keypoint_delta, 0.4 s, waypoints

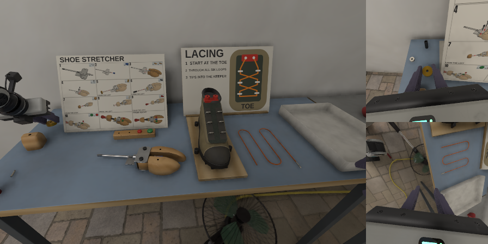R 375 282 202, 13 94 32, 29 -34 89, 48. L -529 374 536, -17 75 64, 96 -1 27, 33. Base. Head 4 36. Camera 427, 0 58 81, 100 0 0

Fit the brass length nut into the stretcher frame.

R500500500 L552385504467540435500540411
